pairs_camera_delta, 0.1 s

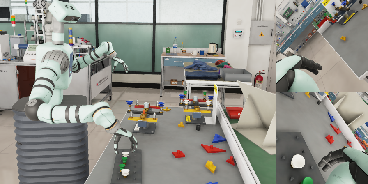R -55 243 1206, -1 97 23, 93 -8 37, 52, tips 13 7 104, 20 72 105, 6 72 105. L -132 -147 2118, -1 97 23, -100 -2 4, 81, tips 13 10 103, 18 -89 104, 3 -90 105. Base. Camera 1382, 1 -97 -23

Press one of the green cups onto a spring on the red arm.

R: position x=+1 y=+17 z=+3 grip=-10 thumb thumb_x=+0 thumb_y=+5 thumb_z=+0 index index_x=+0 index_y=-4 index_z=+0 middle middle_x=+0 middle_y=-4 middle_z=+0 | L: position x=+0 y=+0 z=+0 | base forward=+0 left=+0 turn_left=+0.0
